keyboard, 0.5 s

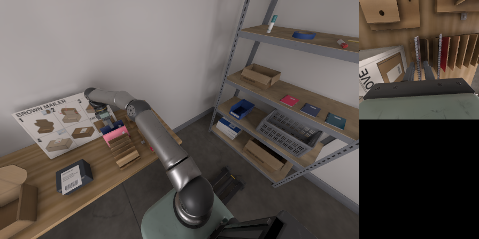R -455 604 524, 13 98 -17, 59 -21 -78, 23. Base. Camera 1490, 0 72 69, 100 0 0

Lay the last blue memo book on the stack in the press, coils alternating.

> d1 f4 s1 x23
